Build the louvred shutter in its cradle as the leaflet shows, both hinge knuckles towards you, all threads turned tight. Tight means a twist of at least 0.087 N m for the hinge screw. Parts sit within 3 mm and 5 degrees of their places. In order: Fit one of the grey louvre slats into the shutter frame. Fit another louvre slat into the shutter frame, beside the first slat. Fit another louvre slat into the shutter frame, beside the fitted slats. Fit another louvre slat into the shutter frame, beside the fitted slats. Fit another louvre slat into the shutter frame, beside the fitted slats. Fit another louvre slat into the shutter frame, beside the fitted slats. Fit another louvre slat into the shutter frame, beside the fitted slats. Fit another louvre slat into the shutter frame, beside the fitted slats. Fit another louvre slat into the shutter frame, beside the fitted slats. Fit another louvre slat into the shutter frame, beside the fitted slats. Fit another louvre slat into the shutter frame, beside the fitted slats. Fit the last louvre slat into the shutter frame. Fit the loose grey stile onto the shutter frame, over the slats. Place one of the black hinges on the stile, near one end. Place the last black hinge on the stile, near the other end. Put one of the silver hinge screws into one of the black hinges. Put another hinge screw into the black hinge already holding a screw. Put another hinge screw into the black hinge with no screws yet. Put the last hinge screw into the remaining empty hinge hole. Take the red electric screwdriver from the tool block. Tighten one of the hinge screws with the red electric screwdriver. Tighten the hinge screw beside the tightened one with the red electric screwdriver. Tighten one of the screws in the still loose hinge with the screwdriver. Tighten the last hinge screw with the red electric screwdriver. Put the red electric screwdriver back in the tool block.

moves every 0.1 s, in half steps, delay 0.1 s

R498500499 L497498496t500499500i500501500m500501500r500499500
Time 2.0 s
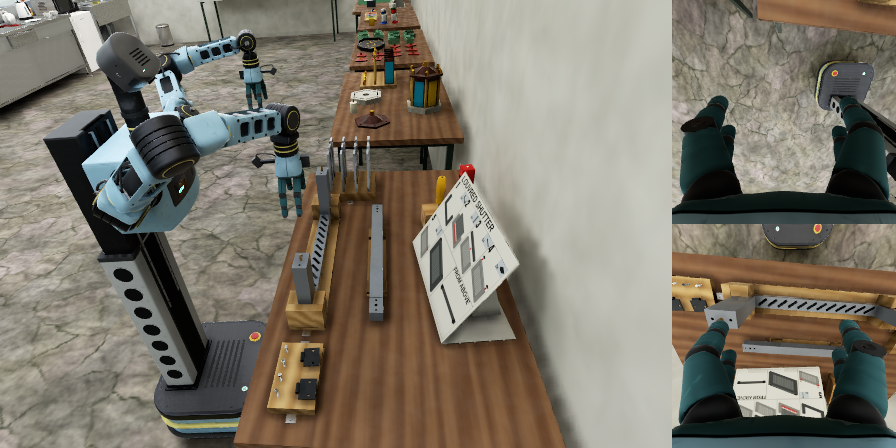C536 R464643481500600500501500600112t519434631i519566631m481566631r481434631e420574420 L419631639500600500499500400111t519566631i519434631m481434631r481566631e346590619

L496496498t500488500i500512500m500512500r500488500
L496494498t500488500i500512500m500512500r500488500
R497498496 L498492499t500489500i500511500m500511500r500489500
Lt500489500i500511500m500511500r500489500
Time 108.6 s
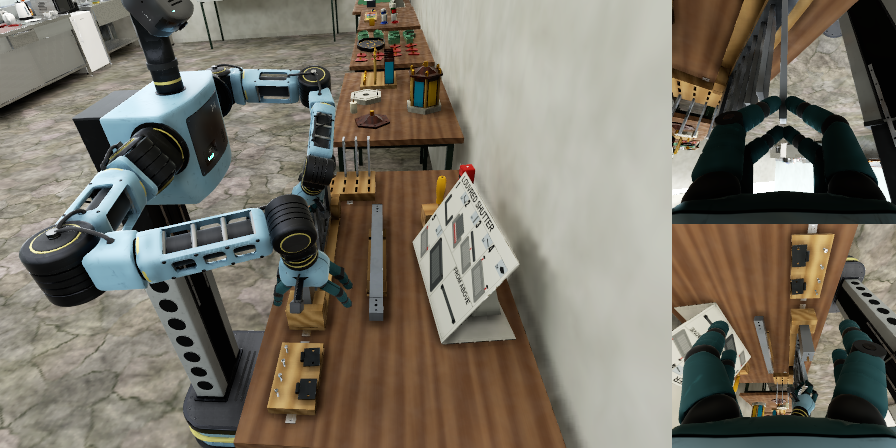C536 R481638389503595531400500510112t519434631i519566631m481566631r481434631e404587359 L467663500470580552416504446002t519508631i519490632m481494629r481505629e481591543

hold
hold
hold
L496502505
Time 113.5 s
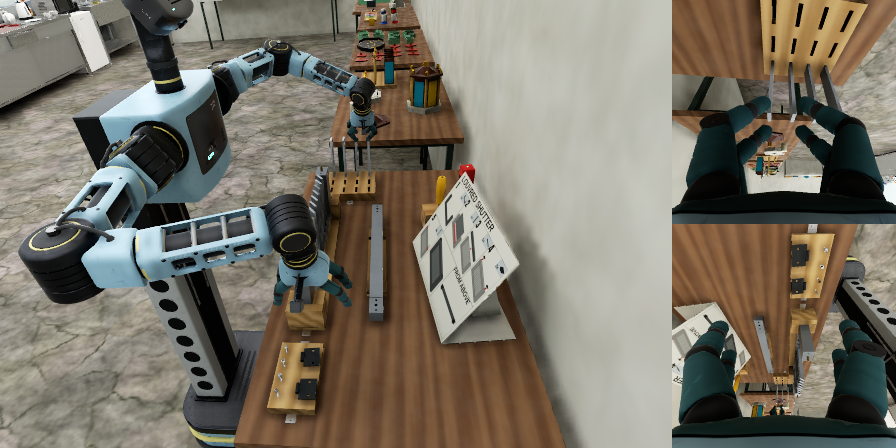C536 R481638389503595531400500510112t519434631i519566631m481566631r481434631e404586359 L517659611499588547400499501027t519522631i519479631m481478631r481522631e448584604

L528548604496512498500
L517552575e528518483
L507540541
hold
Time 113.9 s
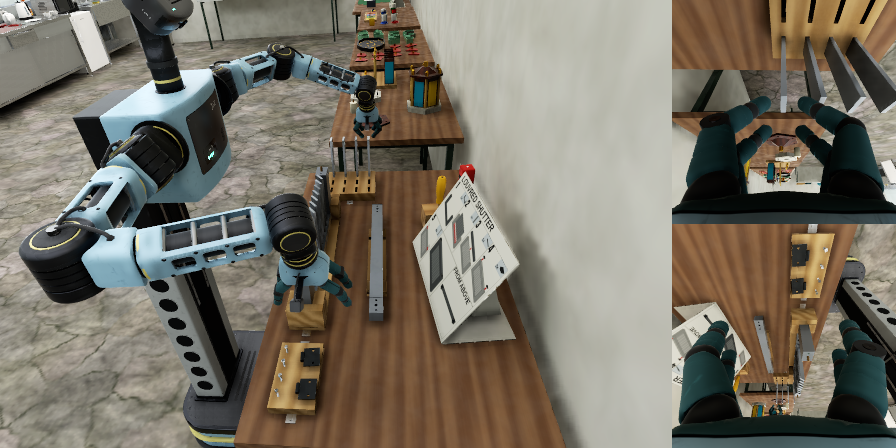C536 R481638389503595531400500510112t519434631i519566631m481566631r481434631e404586359 L523666630503590543400499508027t519522631i519479631m481478631r481522631e450587603

hold
hold
hold
L497500501
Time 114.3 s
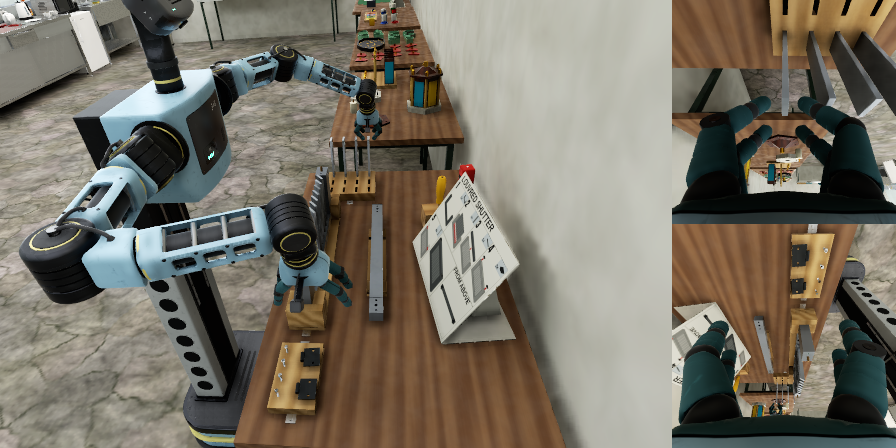C536 R481638389503595531400500510112t519434631i519566631m481566631r481434631e404586359 L523668632504590544400500509027t519522631i519479631m481478631r481522631e451587602

hold
hold
L496500498
hold
hold
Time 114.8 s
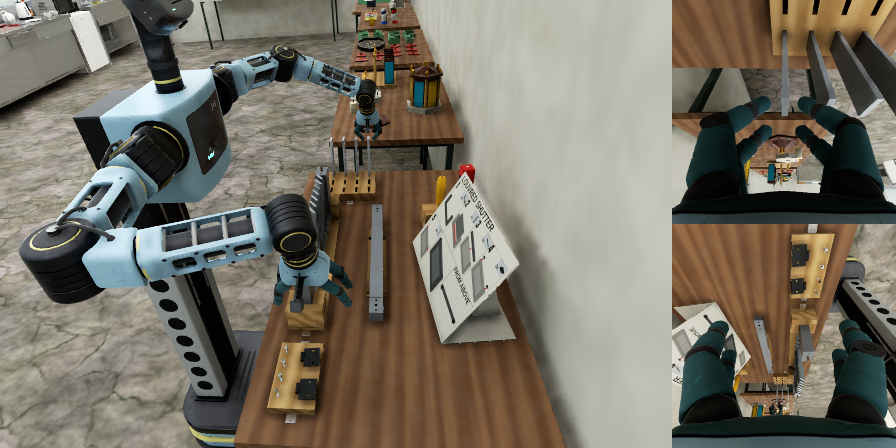C536 R481638389503595531400500510112t519434631i519566631m481566631r481434631e404586359 L523668632504590544400500509027t519522631i519479631m481478631r481522631e451588602

hold
L498514499t500495500i500505500m500505500r500495500
L496530498
L496536498t500495500r500495500
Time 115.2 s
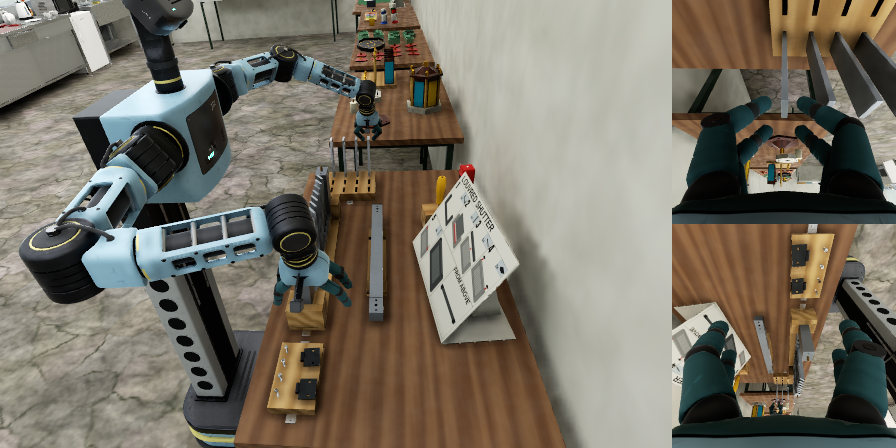C536 R481638389503595531400500510112t519434631i519566631m481566631r481434631e404586359 L523670632504590544400500509022t519519631i519481631m481480631r481520631e451588602

L498532499t500495500i500505500m500505500r500495500
L498520499t500495500m500504500r500495500
L498512499t500495500i500504500m500504500r500495500
Lt500495500i500505500m500504500r500495500
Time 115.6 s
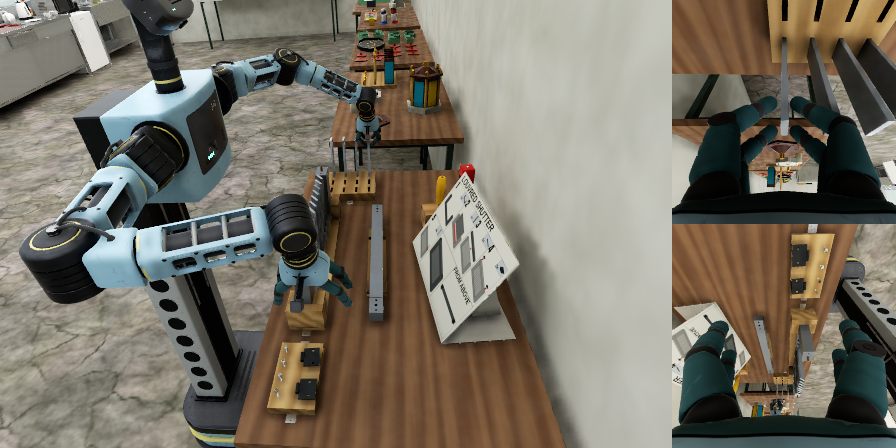C536 R481638389503595531400500510112t519434631i519566631m481566631r481434631e404586359 L523675632503590544400500509011t519513631i519486631m481486631r481514631e453590601

Lt500495500m500504500r500495500
Lt500495500i500505500m500504500r500495500
L497492501t500499500i500501500m500501500r500499500
L497466501t500495498i500508497m500508497r500493497
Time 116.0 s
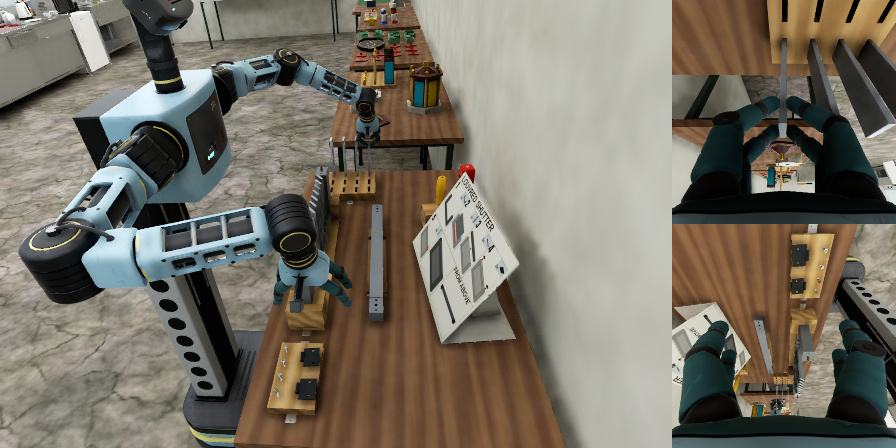C536 R481638389503595531400500510112t519434631i519566631m481566631r481434631e404586359 L523675632504590544400500509004t519509632i519488632m481488631r481510632e453590600

L498434499t500491495i500516492m500515493r500486493
L495398493t500487493i500520489m500520490r500481490
L493382481m500518491e466460519
L485396448500496500500i500519491e473462516
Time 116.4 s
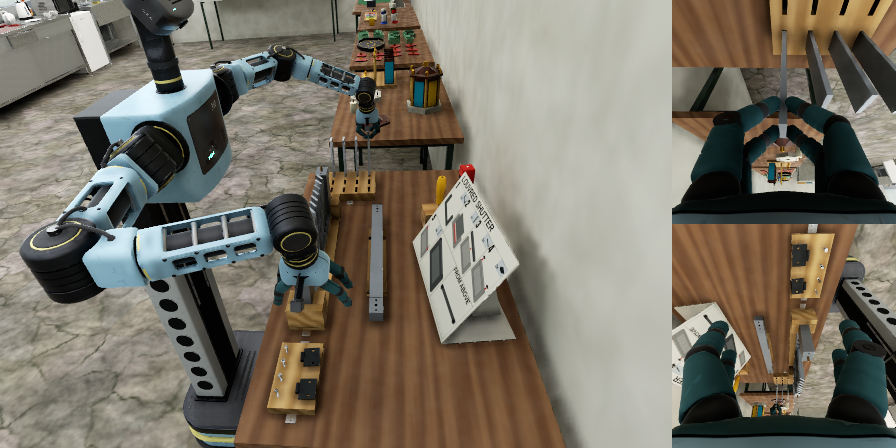C536 R481638389503595531400500510112t519434631i519566631m481566631r481434631e404586359 L523661631504590544400500509002t519508630i519490631m481490631r481509631e448585604

L479428414500490500500e482474509
L471464384500486500500e497484501
L470486368500484500500
L468500363500484500500
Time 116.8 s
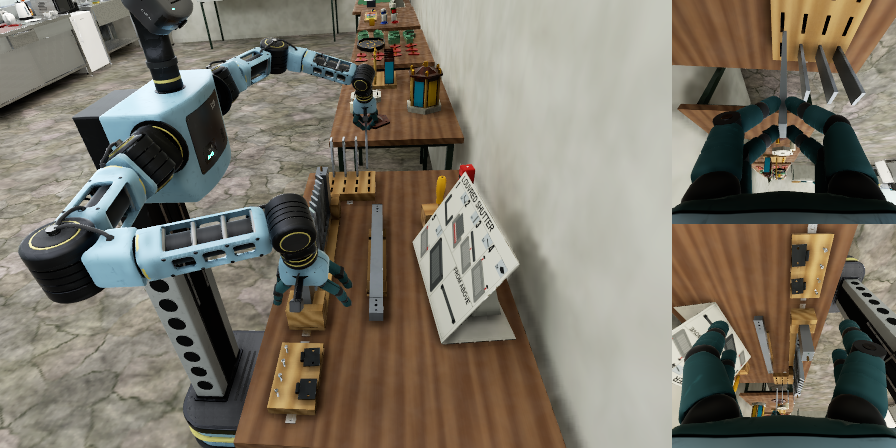C536 R481638389503595531400500510112t519434631i519566631m481566631r481434631e404586359 L520652617502590544400501504002t519508630i519490631m481490631r481509631e445582605

L467504360499482502500
L466504359499482502500
L466504359499482502500
L466504359499484502500e552488461
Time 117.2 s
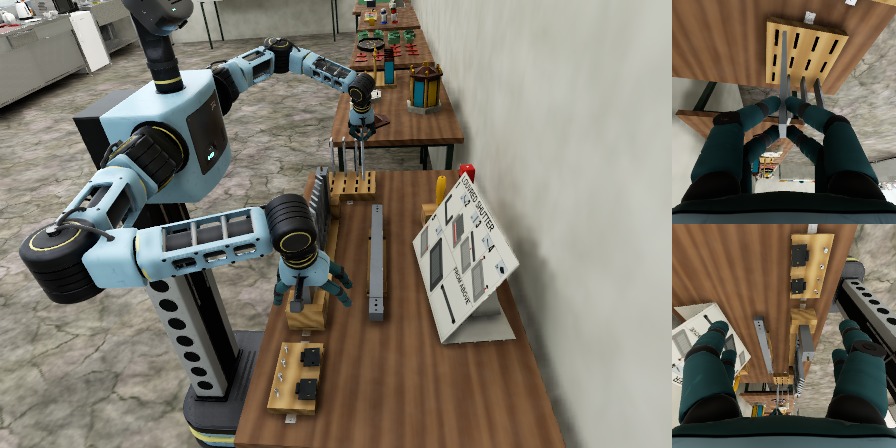C536 R481638389503595531400500510112t519434631i519566631m481566631r481434631e404586359 L514652593498589545400501494002t519508630i519490631m481490631r481509631e449581603

L467506360499484502500
L467506360497484501500
L466506359497482501500
L466504359497482501500
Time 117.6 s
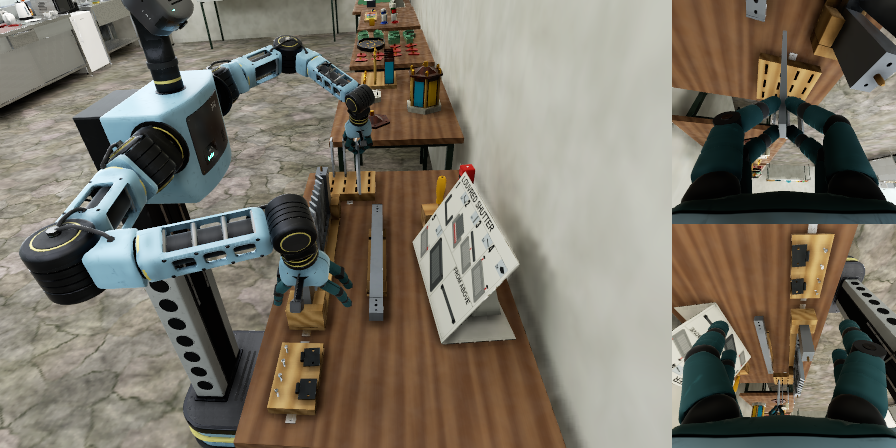C536 R481638389503595531400500510112t519434631i519566631m481566631r481434631e404586359 L509653567493590544401501484002t519508630i519490631m481490631r481509631e461580594

L466504359499482502500e562498428
L467504360499482502500
L465506361499484502500
L465506361498484499500
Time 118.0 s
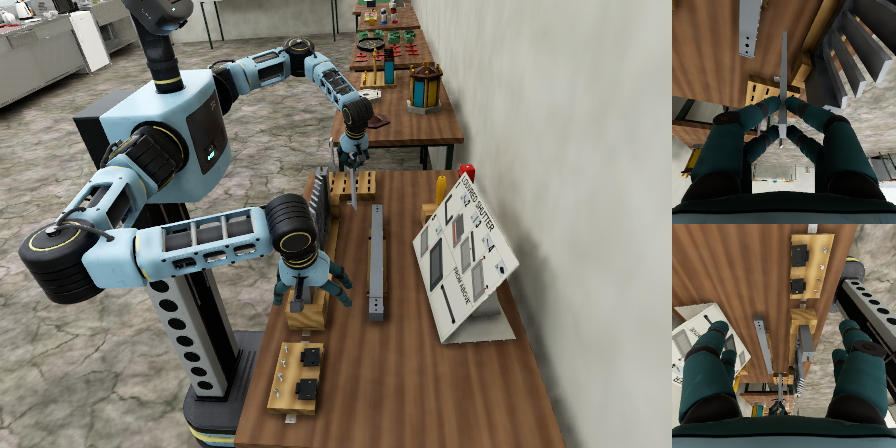C536 R481638389503595531400500510112t519434631i519566631m481566631r481434631e404586359 L504653546489589544403500475002t519508630i519490631m481490631r481509631e469580584

L466506359498484499500e547512403
L466504359498482499500e542510394
L465504361497482501500
L465504361497482501500
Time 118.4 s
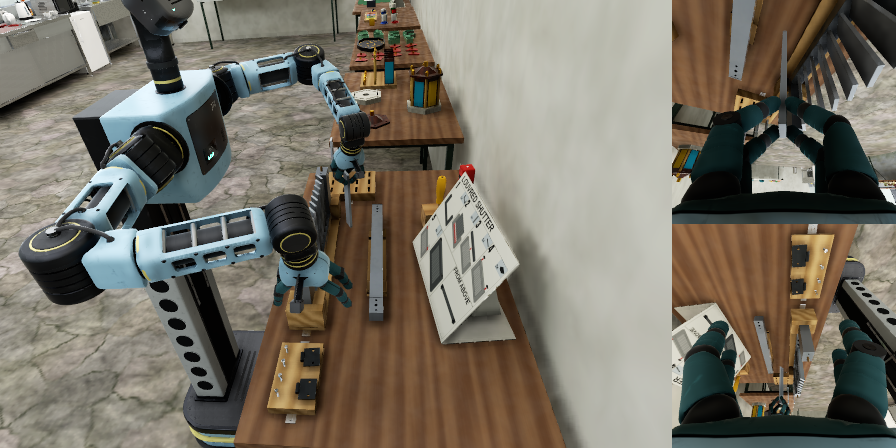C536 R481638389503595531400500510112t519434631i519566631m481566631r481434631e404586359 L499654522486589543406501466002t519508630i519490631m481490631r481509631e477581568

L467506362497484501500
L465506361498484499500t500489495i500519490m500518491
L465506361498484499500
L465504361498482499500e493522372
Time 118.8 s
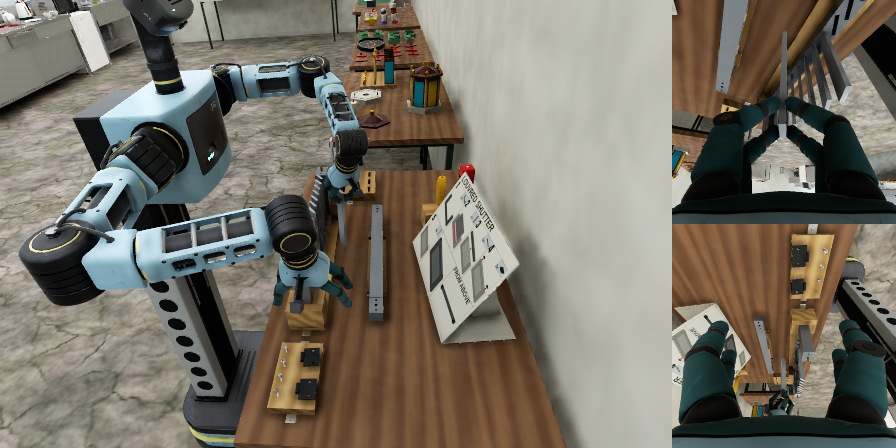C536 R481638389503595531400500510112t519434631i519566631m481566631r481434631e404586359 L494655498481589541410501457002t519508630i519490631m481490631r481509631e481585549

L464504363497482501500e482518371
L459504374497484501500
L449508398496486498500
L435510455494490495500
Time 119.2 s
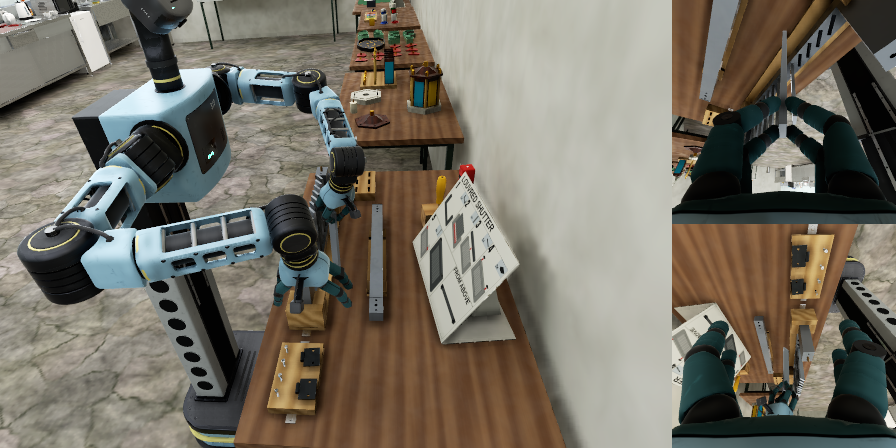C536 R481639389503595531400500510112t519434631i519566631m481566631r481434631e404585359 L487656473477589539415500448002t519508630i519490631m481490631r481509631e478589524

L422510518488496492500
L415508575485498490500
L415506603483500490500e522480628
L418506607485500490500
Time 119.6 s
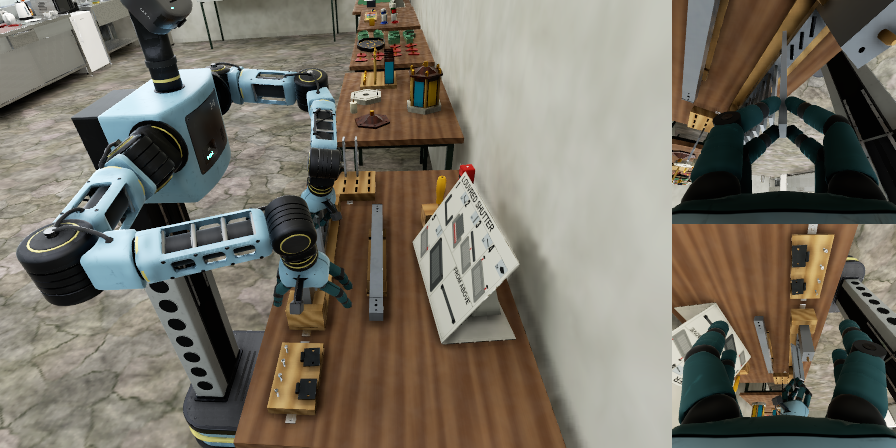C536 R481638389503595531400500510112t519434631i519566631m481566631r481434631e404585359 L476657478481593533416502446002t519508630i519490631m481490631r481509631e480589532

L428508594488500492500
L455518561494498495500
L485528531496498498500
L501526512
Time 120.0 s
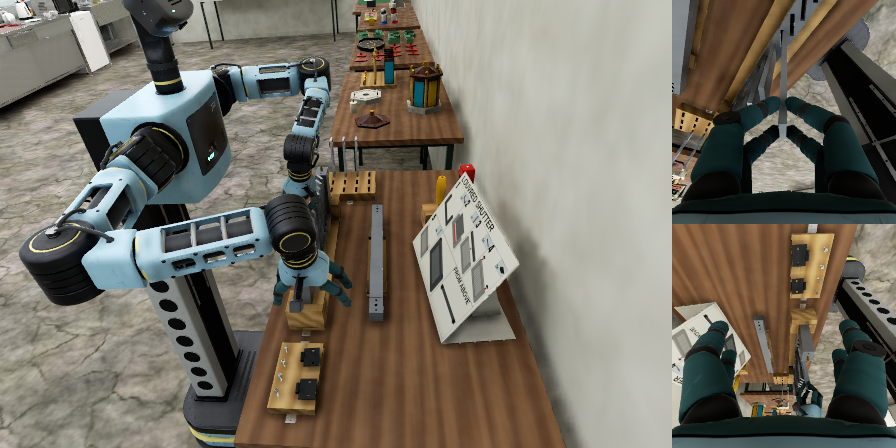C536 R481638389503595531400500510112t519434631i519566631m481566631r481434631e404587359 L465660492486596526416503446002t519508630i519490631m481490631r481509631e481586550

hold
hold
hold
hold
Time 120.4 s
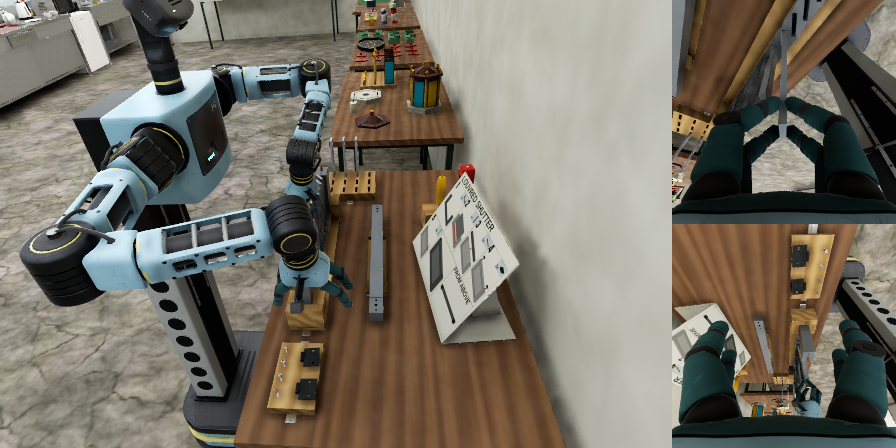C536 R481639389503595531400500510112t519434631i519566631m481566631r481434631e404586359 L466662493486596526416502446002t519508630i519490631m481490631r481509631e481588552

hold
hold
L501504503
L503510504502500501500
L501514503
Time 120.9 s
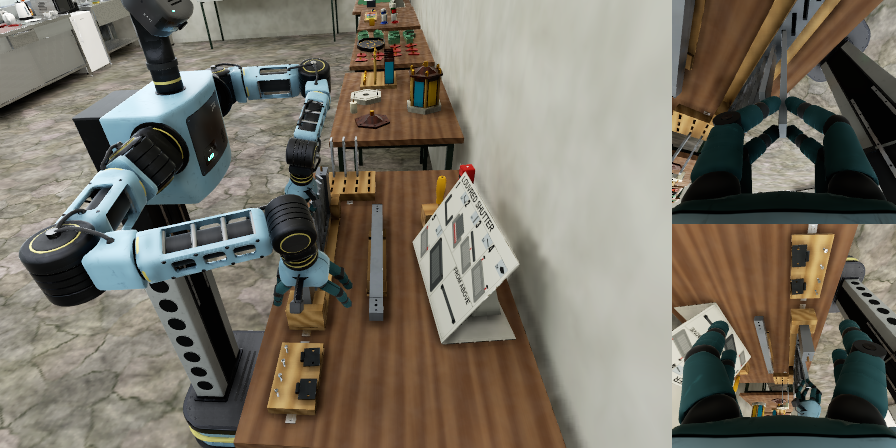C536 R481638389503595531400500510112t519434631i519566631m481566631r481434631e404586359 L466662493486596526416502446002t519508630i519490631m481490631r481509631e481588552

L499514502
hold
L499504502
hold
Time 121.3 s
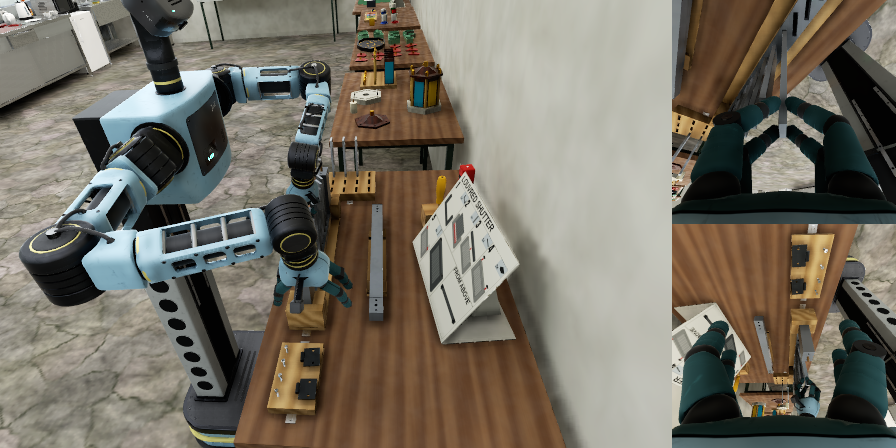C536 R481638389503595531400500510112t519434631i519566631m481566631r481434631e404586359 L466665493485595527416502446002t519508630i519490631m481490631r481509631e481589551

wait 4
L498498504
hold
hold
hold
L499502502
L498506504
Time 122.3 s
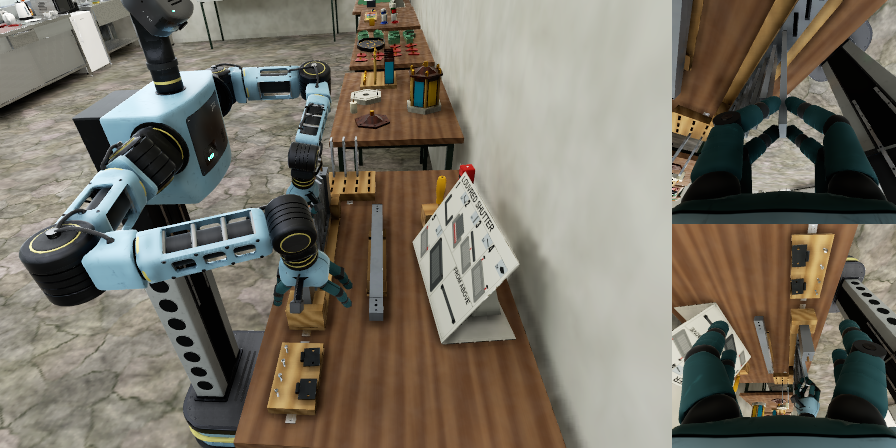C536 R481638389503595531400500510112t519434631i519566631m481566631r481434631e404586359 L467665493485595527416502446002t519508630i519490631m481490631r481509631e481589551

L496510505
L495510506
L499508502503500504500
L505508494508500506500
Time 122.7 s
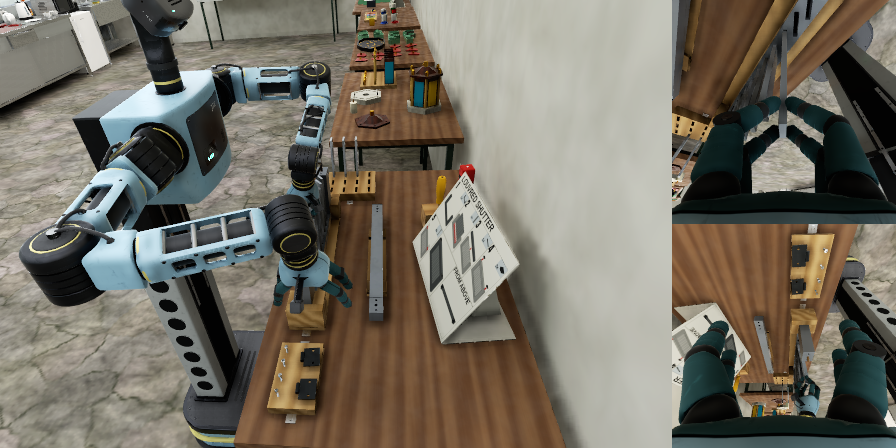C536 R481638389503595531400500510112t519434631i519566631m481566631r481434631e404586359 L466666493485595527416502446002t519508630i519490631m481490631r481509631e481590551

L517510479514500511500
L526510468519500516500
L522508473
L511502486508500506500
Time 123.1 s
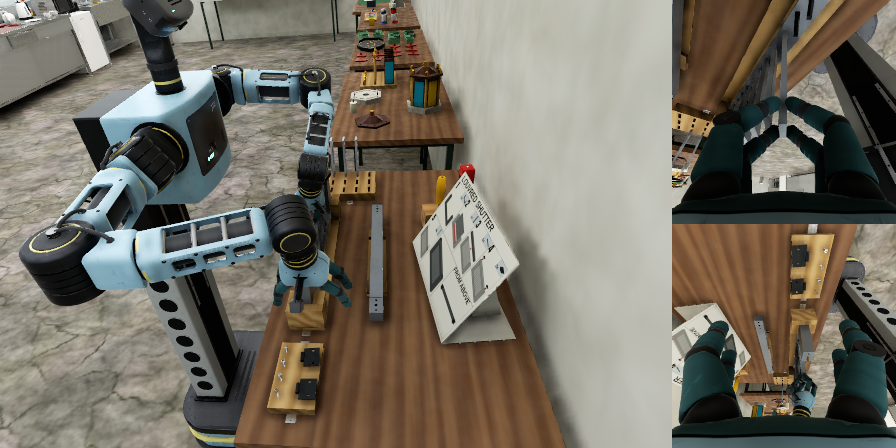C536 R481638389503595531400500510112t519434631i519566631m481566631r481434631e404586359 L470668490478591535416501446002t519508630i519490631m481490631r481509631e481592545

L501500498
hold
hold
hold
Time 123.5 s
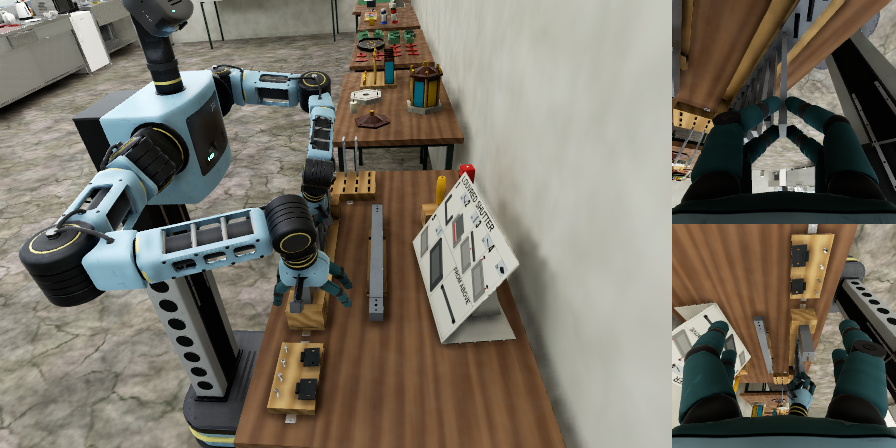C536 R481638389503595531400500510112t519434631i519566631m481566631r481434631e404586359 L470668488477590537416501446002t519508630i519490631m481490631r481509631e481593541

hold
hold
hold
hold
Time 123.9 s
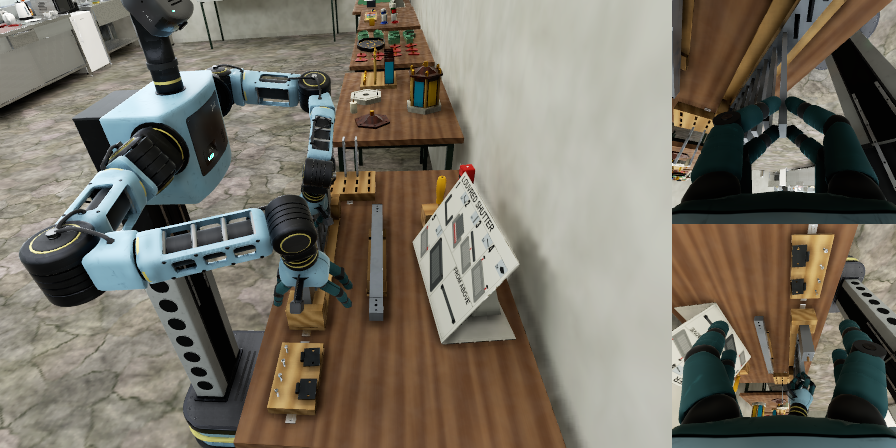C536 R481638389503595531400500510112t519434631i519566631m481566631r481434631e404586359 L470668488477590537416501446002t519508630i519490631m481490631r481509631e481593541

L499502497502500501500t500493497i500513494m500513494r500488494
L501504494503500504500t500498500i500503499m500503499r500497499
L501506494t500501500i500498500m500498500r500502500
L499500497t500503500i500496500m500496500r500503500
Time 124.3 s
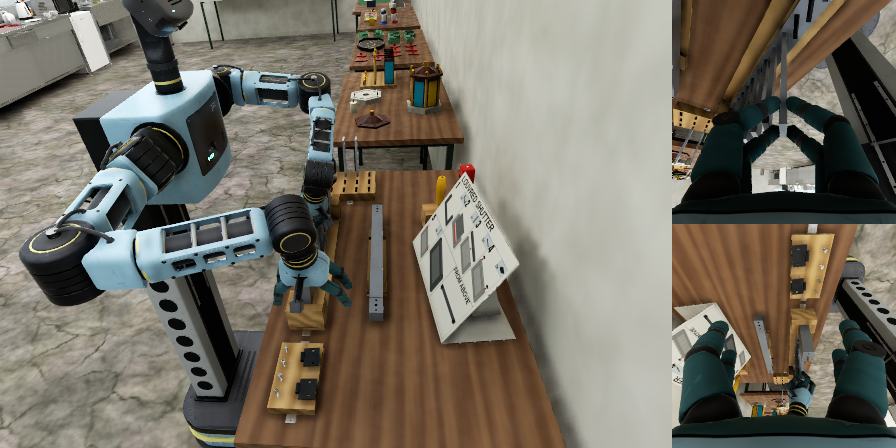C536 R481638389503595531400500510112t519434631i519566631m481566631r481434631e404586359 L471669488476589538416500446004t519509631i519489631m481489631r481510631e480594540

L497474501t500507500i500494500m500494500r500507500
L499444511t500513500i500489500m500489500r500511500e504466511
L507430537500504500500t500510500i500492500m500492500
L514436567500508500500t500505500i500496500
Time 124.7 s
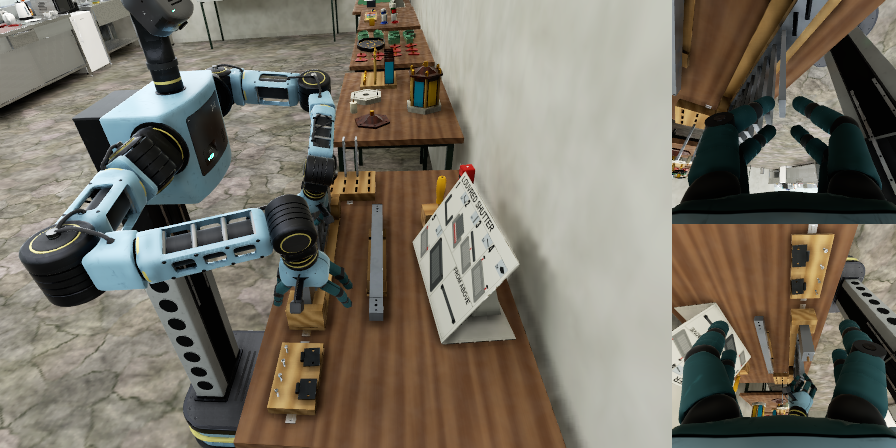C536 R481638389503595531400500510112t519434631i519566631m481566631r481434631e404586359 L471664488476589538416500446021t519519631i519481631m481481631r481518631e481592540

L526458599500512500500t500501500i500499500
L531480619500514500500
L535496630502516501500
L533500634502518501500e477480604
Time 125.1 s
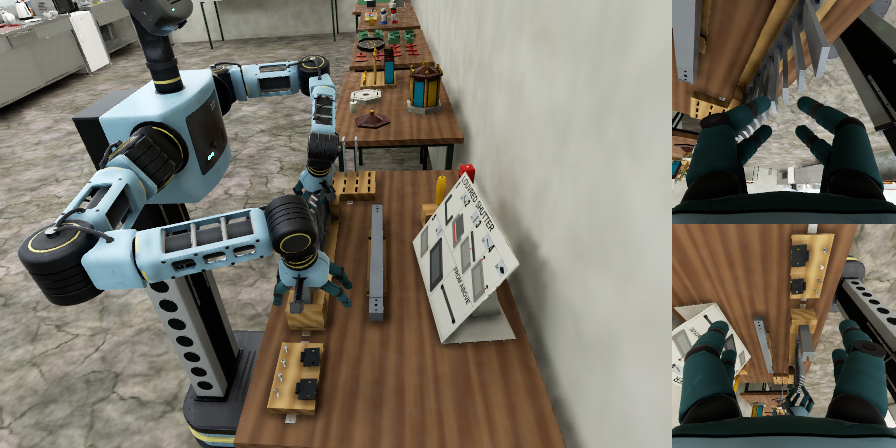C536 R481638389503595531400500510112t519434631i519566631m481566631r481434631e404586359 L476657507479590539412500453026t519522631i519479631m481478631r481522631e480585558

L534502632502520501500
L533500634500520500500
L533502634502518501500
L533502634503518499500
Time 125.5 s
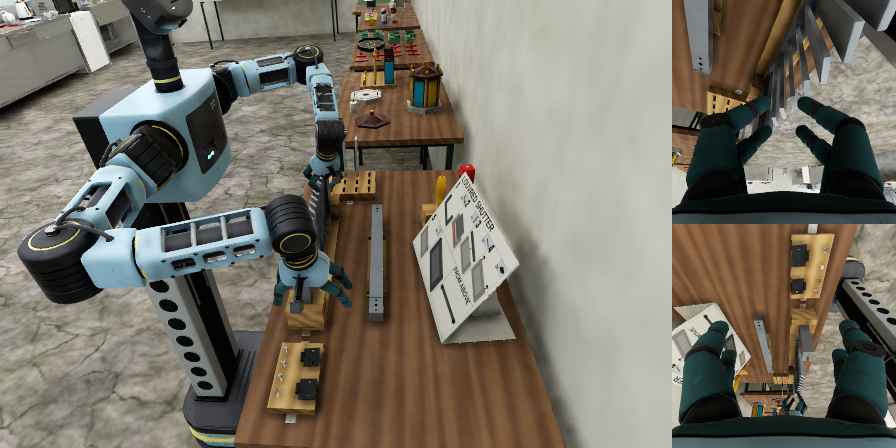C536 R481638389503595531400500510112t519434631i519566631m481566631r481434631e404585359 L482657526483590540408500462026t519522631i519479631m481478631r481522631e476583572

L533504634503518499500
L533502634501520498500e434492586
L535502635500518500500e431492580
L533502634502520501500e430496571
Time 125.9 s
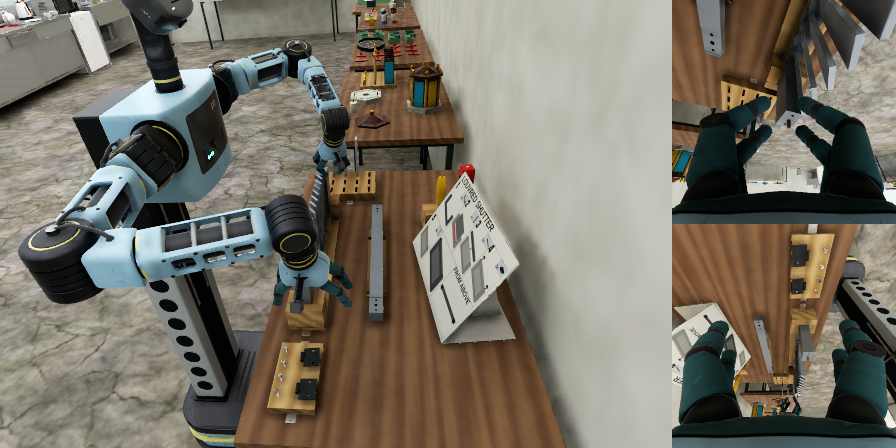C536 R481638389503595531400500510112t519434631i519566631m481566631r481434631e404586359 L488658549488590542404500472026t519522631i519479631m481478631r481522631e466582589

L535502635503518499500e429502564
L535502635503518499500e431504556
L535502635503518499500
L533502634502520501500
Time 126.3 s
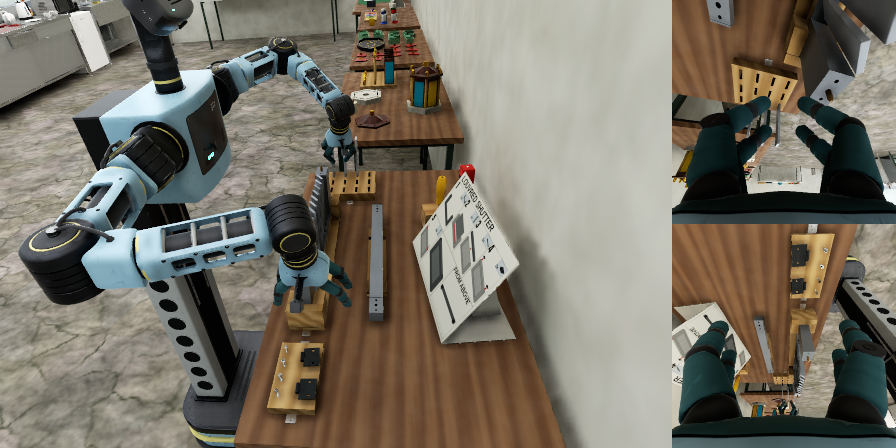C536 R481638389503595531400500510112t519434631i519566631m481566631r481434631e404586359 L494658571492590543402500482026t519522631i519479631m481478631r481522631e453581600

L533502634503520499500
L533502634501520498500
L534500636501518498500
L534500636503518499500
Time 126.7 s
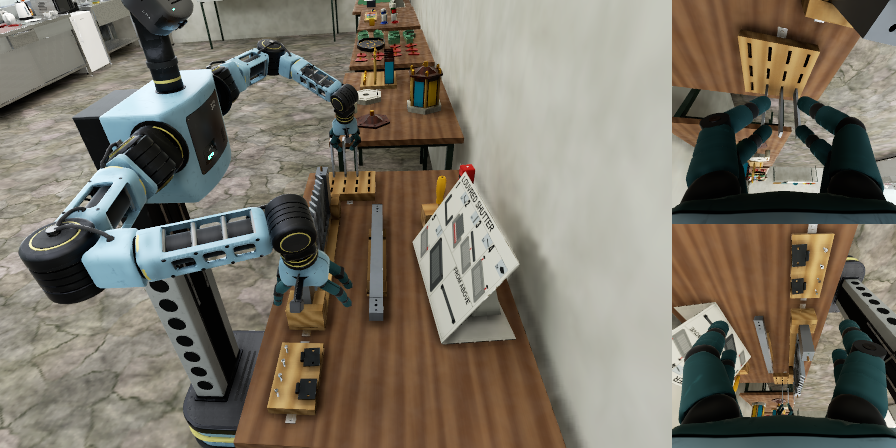C536 R481638389503595531400500510112t519434631i519566631m481566631r481434631e404586359 L501658593497590543400500493026t519522631i519479631m481478631r481522631e442584607

L534502636503518499500
L533506634503518499500
L531518630503518499500
L528534622503516499500
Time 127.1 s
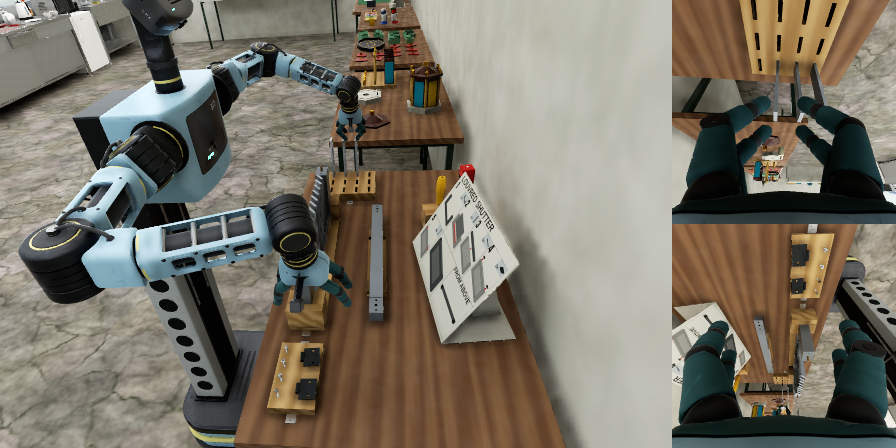C536 R481638389503595531400500510112t519434631i519566631m481566631r481434631e404586359 L507659616501590543400500503026t519522631i519479631m481478631r481522631e436586610

L519548598
L513552570
L503538539
hold
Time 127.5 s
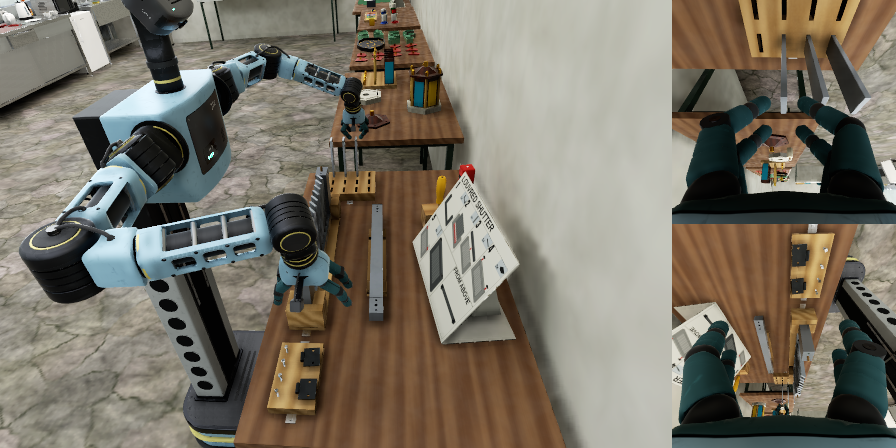C536 R481638389503595531400500510112t519434631i519566631m481566631r481434631e404586359 L510667632503590544400499509026t519522631i519479631m481478631r481522631e437587609

hold
hold
hold
hold
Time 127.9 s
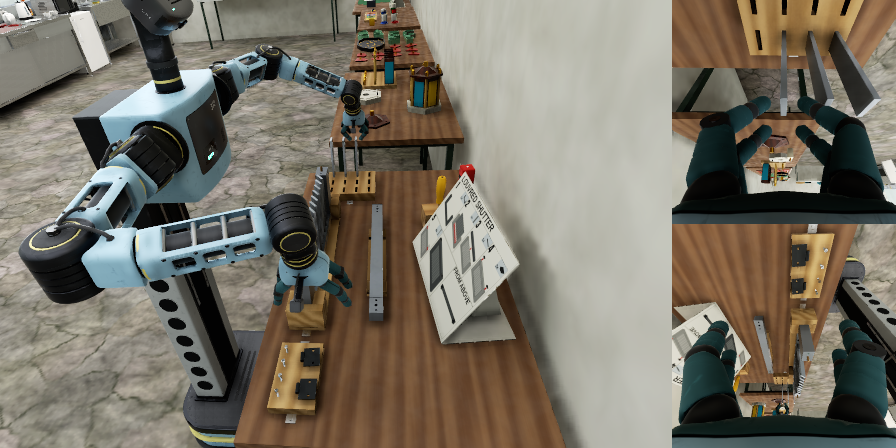C536 R481638389503595531400500510112t519434631i519566631m481566631r481434631e404586359 L510668633504590544400500509026t519522631i519479631m481478631r481522631e438587609

L500500500
L500508500t500495500i500505500m500505500r500495500
L499524502
L499534502t500495500i500505500r500495500
L497534501t500495500i500505500m500505500r500495500
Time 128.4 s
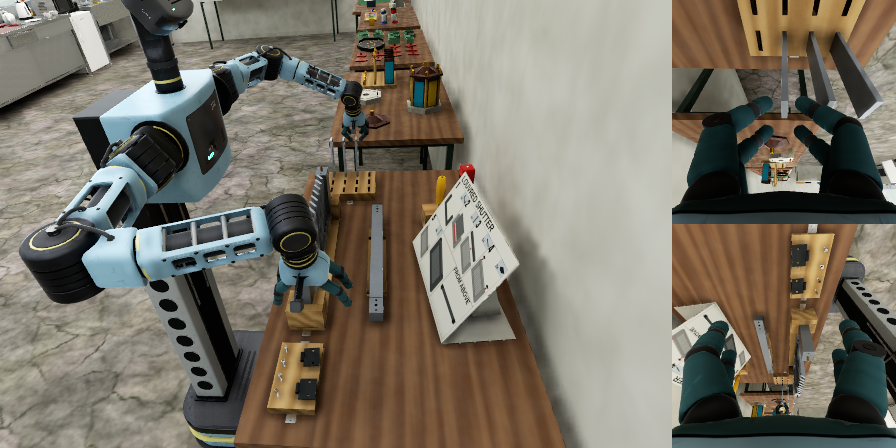C536 R481638389503595531400500510112t519434631i519566631m481566631r481434631e404586359 L511670633504590544400500509020t519518631i519481631m481481631r481519631e439588609

L497526501t500495500i500505500m500505500r500495500
L497516501t500495500i500505500r500495500
Lt500495500i500505500m500505500r500495500
Lt500495500i500505500m500505500r500495500
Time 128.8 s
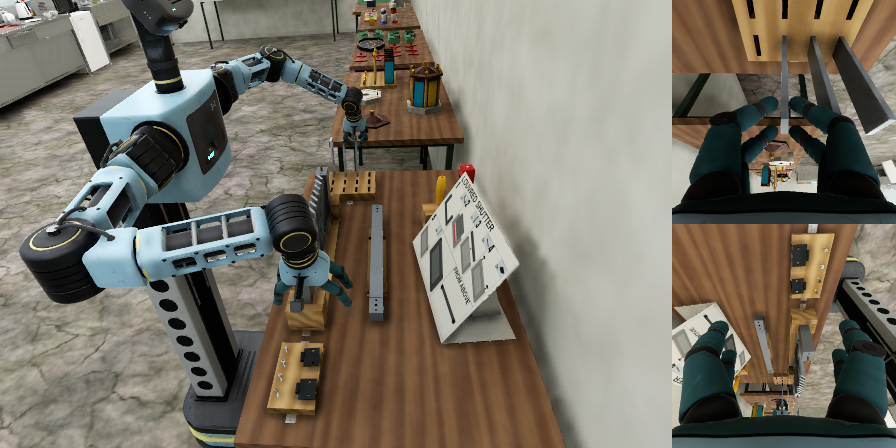C536 R481638389503595531400500510112t519434631i519566631m481566631r481434631e404586359 L511675633504590544400500509007t519512631i519488631m481487631r481513631e441589608

Lt500497500i500502500r500495500
Lt500499500m500501500r500499500
L498484499t500494497i500509496m500508497r500493497
L498454499t500490495i500516492m500515493r500486493
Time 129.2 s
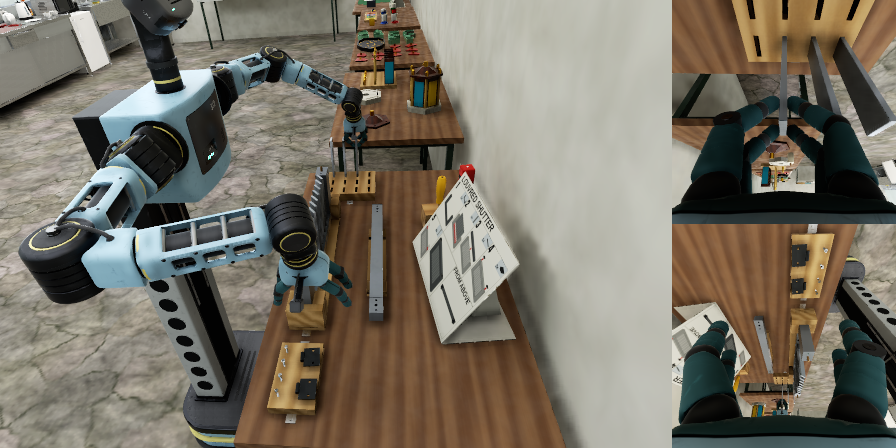C536 R481638389503595531400500510112t519434631i519566631m481566631r481434631e404586359 L511675633504590544400500509005t519510632i519488632m481488632r481510632e441589608

L497416496t500487493i500521489m500520490r500481490
L495386491i500520490m500518491
L492386470500498500500
L489410435500494500500r500483491
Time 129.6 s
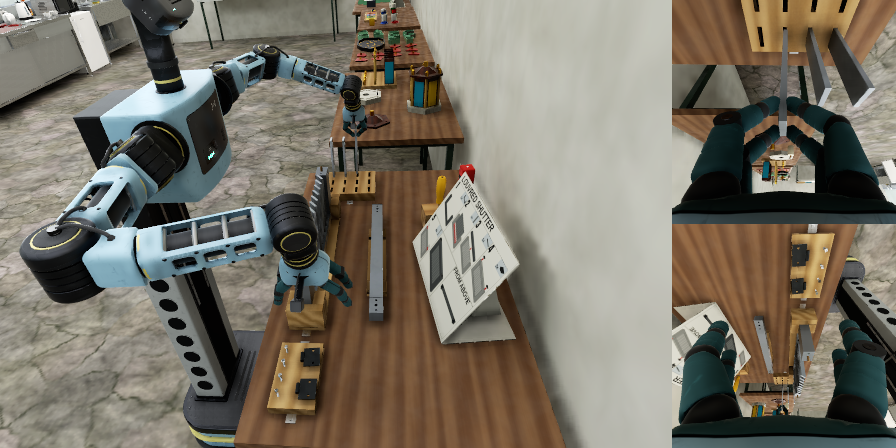C536 R481638389503595531400500510112t519434631i519566631m481566631r481434631e404586359 L511661632504590544400500509002t519508630i519490631m481490631r481509630e436587610

L486444400500490500500
L481474378500486500500
L480492366499484502500
L477502363499484502500
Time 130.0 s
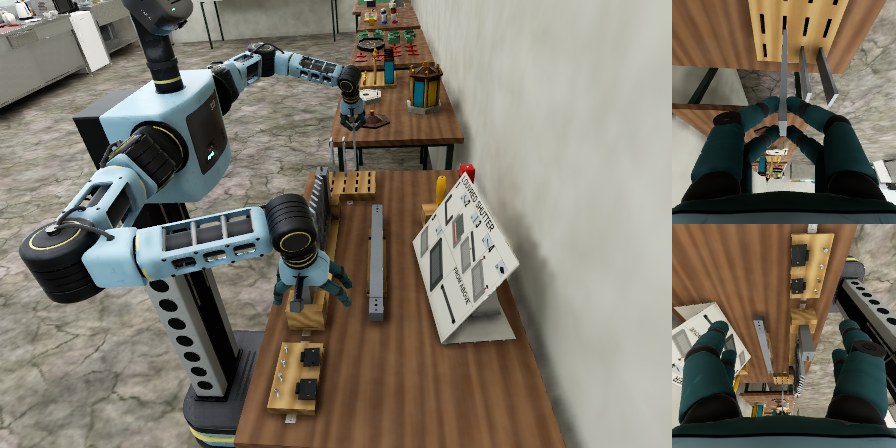C536 R481638389503595531400500510112t519434631i519566631m481566631r481434631e404586359 L508652613502590544400501502002t519508630i519490631m481490631r481509630e435586610

L476504360499484502500
L476504360499484502500e558488472
L478504361499484502500e567484466
L478504361499484502500e573484460
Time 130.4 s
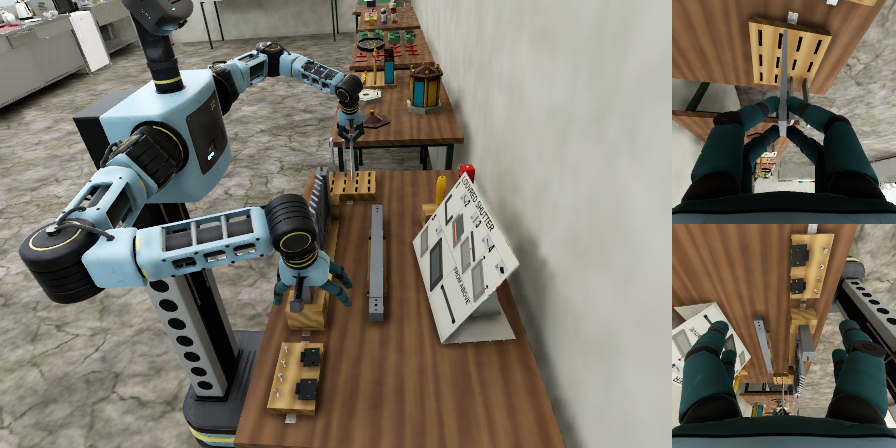C536 R481638389503595531400500510112t519434631i519566631m481566631r481434631e404586359 L505652593498589545400500494002t519508630i519490631m481490631r481509630e441585608

L478504361498484499500e574486453
L478504361498484499500e578492444
L476504360498484499500e580494434
L476504360497484501500e579498429
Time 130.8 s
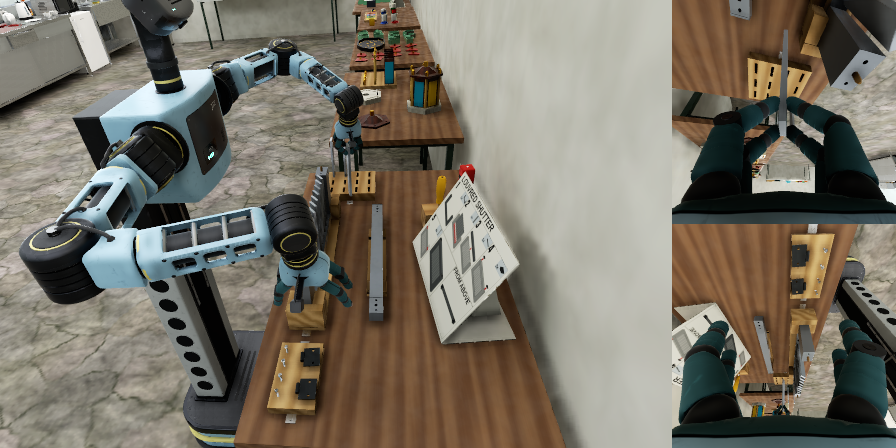C536 R481638389503595531400500510112t519434631i519566631m481566631r481434631e404586359 L501653569494589544401501485002t519508630i519490631m481490631r481509630e453583600

L476504360497484501500e576500421
L477504363497484501500e572504415
L478504361499484502500e570510405
L478504361499484502500e564510400
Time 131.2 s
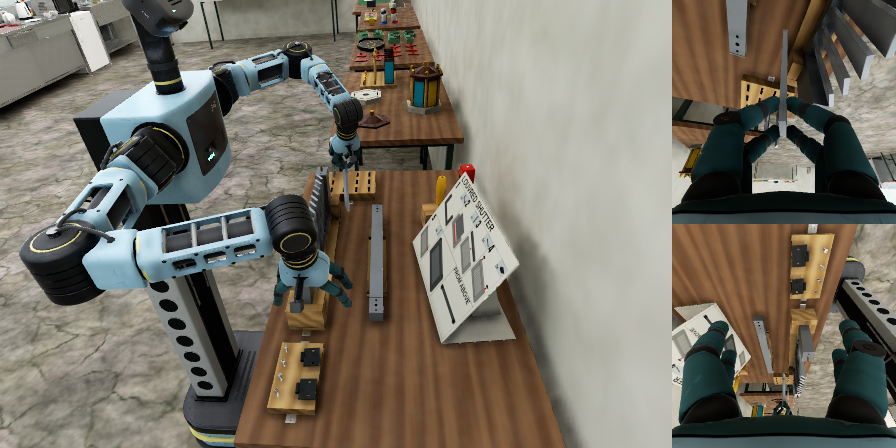C536 R481638389503595531400500510112t519434631i519566631m481566631r481434631e404587359 L498653545490590543403501476002t519508630i519490631m481490631r481509630e466582588

L476506360498484499500e557516396
L476504362498484499500e547516394
L476504362498484499500e540518390
L476504362497484501500e532518382
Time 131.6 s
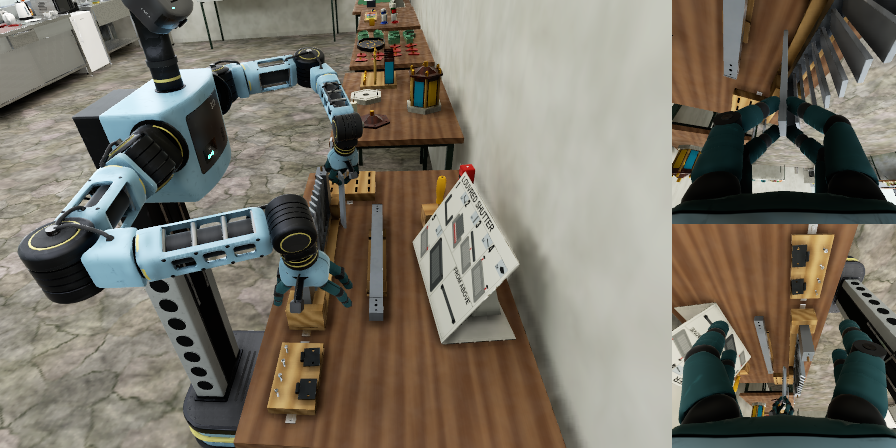C536 R481638389503595531400500510112t519434631i519566631m481566631r481434631e404585359 L495654522486589543405501468002t519508630i519490631m481490631r481509630e476584570

L476504360497484501500t500489495m500518490e522518380
L476504360498484499500e513518375
L477504363498484499500e504520371
L476506362498484499500e493522372
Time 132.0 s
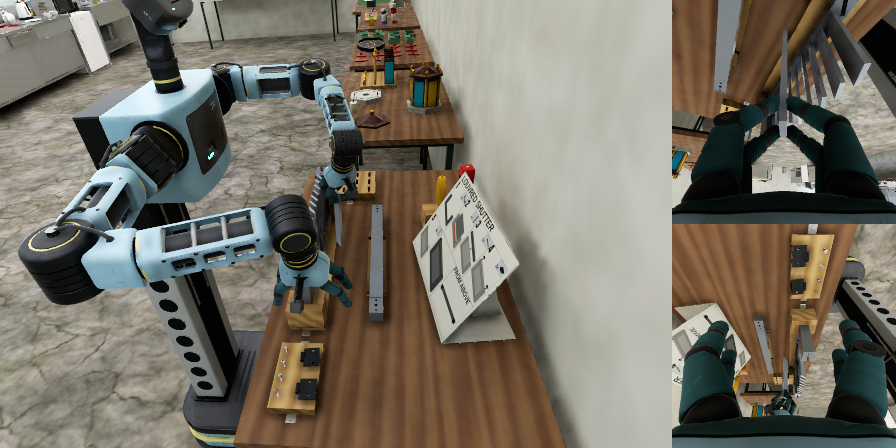C536 R481638389503595531400500510112t519434631i519566631m481566631r481434631e404586359 L491655498482589541409501459002t519508630i519490631m481491630r481509630e481587550

L476504362498484499500e481522369
L476504362498484499500e468522367
L471504371496486498500e461518374
L463506387496486498500e456516392
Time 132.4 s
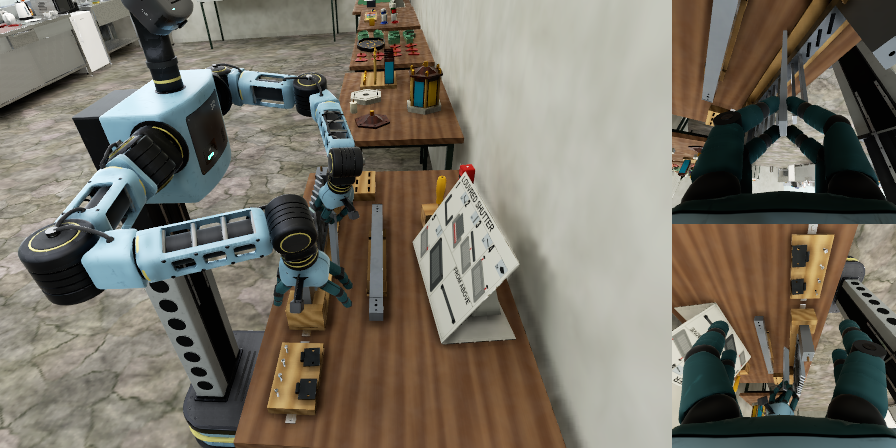C536 R481638389503595531400500510112t519434631i519566631m481566631r481434631e404586359 L488655475478589540413501450002t519508630i519490631m481491630r481509630e479591528

L451506432495490497500
L434508495492494494500
L423508554487498489500t500491497i500517492m500515493r500486493
L417508593484500488500t500490496i500519491m500517492r500484492
